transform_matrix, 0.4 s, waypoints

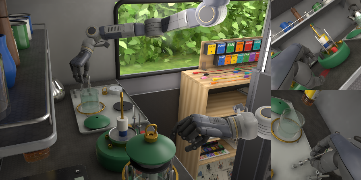R 549 -538 91, 6 4 -100, 86 51 7, 4, tips 15 36 124, 24 55 125, 7 55 125, -10 42 56, -22 42 51. L 458 87 88, 53 -37 -77, -63 44 -64, 29, tips 15 -16 124, 15 -77 125, 6 -44 74, -10 -40 66, -21 -39 59. Base. Camera 858 524 503, -45 -80 -40, -87 50 0
right matrix: -0.511 0.857 0.063 0.549 0.860 0.510 0.036 -0.538 -0.001 0.073 -0.997 0.091; gripper: 0.004; thumb: 0.015 0.036 0.124; index: 0.024 0.055 0.125; middle: 0.007 0.055 0.125; ring: -0.010 0.042 0.056; little: -0.022 0.042 0.051
left matrix: -0.576 -0.626 0.525 0.458 -0.817 0.441 -0.370 0.087 0.000 -0.643 -0.766 0.088; gripper: 0.029; thumb: 0.015 -0.016 0.124; index: 0.015 -0.077 0.125; middle: 0.006 -0.044 0.074; ring: -0.010 -0.040 0.066; little: -0.021 -0.039 0.059
base: 0.000 0.000 0.000

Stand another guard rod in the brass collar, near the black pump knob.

right matrix: -0.511 0.857 0.063 0.561 0.859 0.510 0.036 -0.514 -0.001 0.073 -0.997 0.131; gripper: 0.000; thumb: 0.017 0.049 0.119; index: 0.022 0.048 0.123; middle: 0.006 0.050 0.122; ring: -0.010 0.041 0.057; little: -0.021 0.041 0.051
left matrix: -0.576 -0.626 0.525 0.459 -0.817 0.441 -0.371 0.088 0.000 -0.643 -0.766 0.088; gripper: 0.028; thumb: 0.015 -0.017 0.124; middle: 0.006 -0.044 0.073; ring: -0.010 -0.040 0.065; little: -0.021 -0.039 0.060
